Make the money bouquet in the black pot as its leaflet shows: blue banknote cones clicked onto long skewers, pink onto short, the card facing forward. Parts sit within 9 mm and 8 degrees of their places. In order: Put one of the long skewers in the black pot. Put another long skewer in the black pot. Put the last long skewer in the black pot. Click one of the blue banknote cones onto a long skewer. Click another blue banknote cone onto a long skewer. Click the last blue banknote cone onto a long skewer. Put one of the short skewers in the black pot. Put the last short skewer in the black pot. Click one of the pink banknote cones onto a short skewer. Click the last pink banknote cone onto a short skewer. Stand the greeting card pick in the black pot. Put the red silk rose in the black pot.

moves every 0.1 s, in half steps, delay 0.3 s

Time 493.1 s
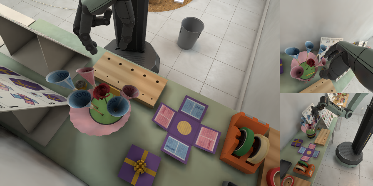C563 R485575322494598483403490477053t519520649i531592650m508592650r487548579e498564416

hold
hold
hold
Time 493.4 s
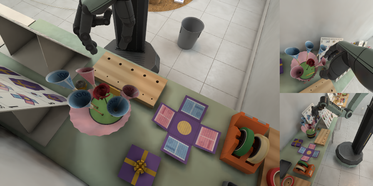C563 R485575322494598483403490477053t519520649i531592650m508592650r487548579e498564416

done
